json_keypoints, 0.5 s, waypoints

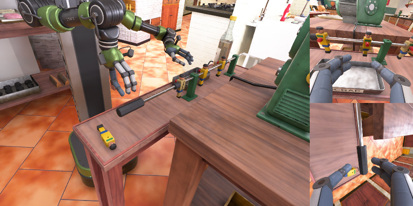R 528 -29 158, 60 11 -79, 78 14 61, 46, tips 0 -32 146, 12 31 147, -12 31 147. L 363 409 118, 92 16 -35, 17 -99 0, 46, tips 0 32 145, 12 -31 147, -12 -31 147. Base. Camera 983 -238 466, -65 48 -58, 55 83 6
{"right": {"points": [456.0, -42.3, 252.8, 502.1, -34.0, 137.4, 553.8, -24.8, 177.8], "thumb": [0.0, -32.1, 145.8], "index": [11.5, 31.2, 146.8], "middle": [-11.5, 31.2, 146.8]}, "left": {"points": [252.3, 389.9, 159.3, 368.9, 376.5, 117.7, 357.5, 441.8, 117.6], "thumb": [0.0, 32.2, 145.3], "index": [11.5, -31.2, 146.8], "middle": [-11.5, -31.2, 146.8]}, "base": [0.0, 0.0, 0.000]}

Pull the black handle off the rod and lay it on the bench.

{"right": {"points": [505.5, -35.2, 222.3, 535.9, -29.6, 101.7, 592.5, -19.1, 134.7], "thumb": [0.0, -32.3, 145.8], "index": [11.5, 30.7, 146.3], "middle": [-11.5, 30.7, 146.3]}, "left": {"points": [253.2, 390.3, 158.9, 369.8, 376.9, 117.2, 358.4, 442.2, 117.0], "thumb": [0.0, 32.2, 145.4], "index": [11.5, -31.5, 146.8], "middle": [-11.5, -31.5, 146.8]}, "base": [0.0, -0.2, 0.000]}
